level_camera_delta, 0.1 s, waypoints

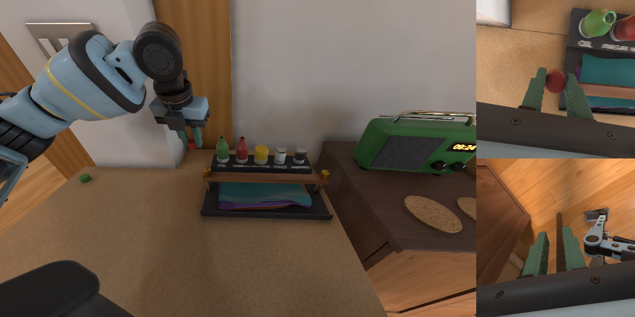R 437 321 -152, 0 100 1, -37 1 -93, 20. L -121 225 361, 2 97 24, 99 1 -15, 26. Base. Head 22 38. Camera 383, 0 62 79, 100 0 0

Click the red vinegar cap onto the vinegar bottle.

R500499500500500500500 L570490520500500500474 B500500500 E499500
